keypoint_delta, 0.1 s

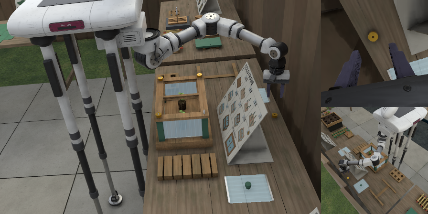R 436 918 1355, 0 100 -2, -97 1 23, 46. Base. Camera 1058, -6 56 82, 99 11 0

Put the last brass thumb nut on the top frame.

R507538505503500515500500493 B500500500
